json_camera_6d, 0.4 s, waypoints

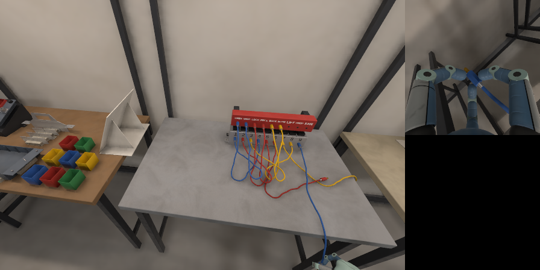R 474 532 666, -29 37 88, -22 -92 32, 25, tips 0 -21 132, 18 10 133, -18 10 132. Base. Camera 1565, 0 -75 -66
{"arm": {"position": [0.474, 0.532, 0.666], "rotation": [-0.934, 0.099, -0.343, -0.215, -0.922, 0.320], "gripper": 0.025, "thumb": [0.000, -0.021, 0.132], "index": [0.018, 0.010, 0.133], "middle": [-0.018, 0.010, 0.132]}, "base": [0.000, 0.000, 0.000]}

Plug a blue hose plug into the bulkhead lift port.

{"arm": {"position": [0.475, 0.532, 0.667], "rotation": [-0.934, 0.099, -0.343, -0.215, -0.923, 0.320], "gripper": 0.015, "thumb": [0.000, -0.015, 0.132], "index": [0.013, 0.008, 0.133], "middle": [-0.013, 0.008, 0.133]}, "base": [0.000, 0.000, 0.000]}
